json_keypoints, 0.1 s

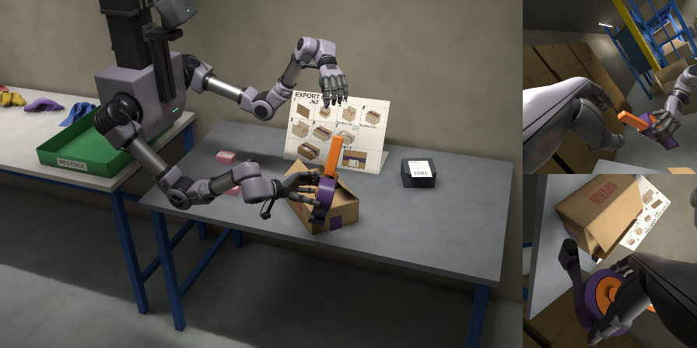R 721 -87 1015, 94 27 -19, -30 93 -19, 96, tips 15 -16 122, 26 106 124, 5 103 126, -15 98 122, -38 96 106. L 673 120 1241, 25 -49 -84, -48 69 -54, 55, tips 15 -12 125, 24 -81 125, 5 -82 125, -14 -82 122, -35 -82 109. Base. Camera 1300 -1448 2043, -42 73 -54, 88 46 -7
{"right": {"points": [608.1, -119.1, 1038.0, 739.1, -140.9, 1026.3, 703.8, -32.5, 1004.7], "thumb": [14.9, -15.8, 121.5], "index": [25.9, 105.7, 124.3], "middle": [5.0, 102.6, 125.9], "ring": [-15.4, 98.5, 122.0], "little": [-38.5, 96.3, 106.2]}, "left": {"points": [642.6, 178.6, 1341.5, 654.8, 146.1, 1220.7, 690.5, 94.4, 1261.4], "thumb": [15.1, -11.7, 124.6], "index": [23.6, -81.5, 125.3], "middle": [5.0, -81.7, 125.1], "ring": [-13.9, -82.1, 121.6], "little": [-35.5, -82.4, 109.2]}, "base": [0.0, 0.0, 0.000]}

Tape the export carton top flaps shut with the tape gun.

{"right": {"points": [608.0, -101.1, 1059.5, 739.2, -106.2, 1072.0, 700.2, -8.8, 1040.2], "thumb": [13.7, 17.1, 125.6], "index": [24.9, 77.7, 129.3], "middle": [5.0, 88.5, 126.4], "ring": [-15.5, 94.2, 122.8], "little": [-38.2, 96.4, 106.4]}, "left": {"points": [635.6, 168.8, 1366.6, 649.6, 137.7, 1245.6, 679.1, 82.4, 1286.4], "thumb": [15.2, -11.3, 124.5], "index": [23.6, -82.3, 125.2], "middle": [5.0, -81.7, 125.0], "ring": [-14.2, -82.4, 121.5], "little": [-35.5, -82.8, 109.8]}}
